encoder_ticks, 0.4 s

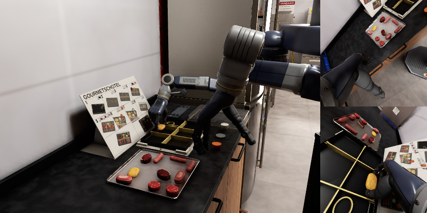R joints 69 61 -69 60 91 -80 -74, 504 -420 43, 1 2 -100, 57 82 2, 36, tips 15 10 125, 15 76 125, 6 45 62, -10 42 56, -22 42 51. L joints -44 95 67 110 -88 -112 -99, 380 231 262, -30 22 -93, -76 53 37, 96, tips 15 12 123, 21 -106 124, 4 -106 125, -13 -107 122, -28 -104 102. Torso joints 670. Base. Camera 567 792 549, -5 -95 -31, -100 6 -3
2836,2740,1268,2729,3082,1142,1209,36,15,10,125,15,76,125,6,45,62,-10,42,56,-22,42,51,1543,3134,2807,3305,1047,770,922,96,15,12,123,21,-106,124,4,-106,125,-13,-107,122,-28,-104,102,670,0,0,2048

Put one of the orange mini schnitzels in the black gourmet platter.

2836,2729,1251,2711,3089,1164,1189,20,17,19,125,16,68,124,6,45,62,-11,42,57,-21,41,52,1542,3134,2807,3304,1047,770,923,96,15,12,123,21,-106,124,4,-106,125,-13,-107,122,-28,-104,102,670,0,0,2048
